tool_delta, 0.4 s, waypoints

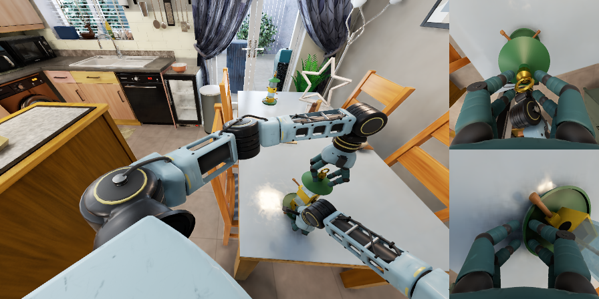R 318 667 258, 11 96 27, 37 -29 88, 13, tips 19 -14 131, 19 15 131, -19 14 131, -19 -14 131. L 339 423 309, -3 100 -8, 91 0 -41, 29, tips 19 23 131, 19 -23 131, -19 -23 131, -19 22 131. Base. Head 49 43. Camera 688, 0 69 73, 100 0 0

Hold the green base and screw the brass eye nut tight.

R500499506501501500496t500501500i500497499m500513504r500500500 L502500501500500500490t500495500i500505500m500505500r500496500 B500500500
